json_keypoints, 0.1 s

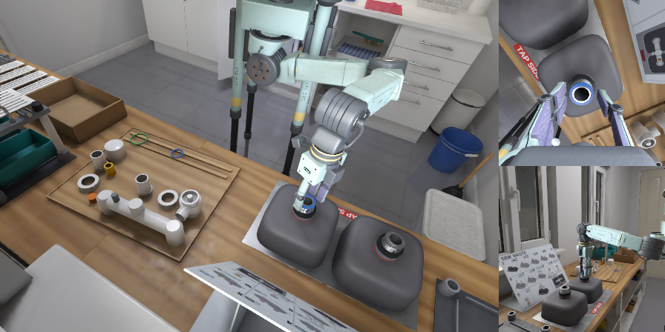R 651 223 147, 0 0 -100, 80 -60 0, 53. Base. Camera 1087 167 659, -68 -15 -72, -29 95 7
{"arm": {"points": [651.0, 223.3, 266.8, 622.2, 245.4, 146.7, 680.2, 201.3, 146.8]}, "base": [0.0, 0.0, 0.000]}

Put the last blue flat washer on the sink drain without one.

{"arm": {"points": [651.1, 223.4, 270.3, 622.2, 245.4, 150.3, 680.3, 201.3, 150.3]}, "base": [-0.1, -0.1, 0.000]}
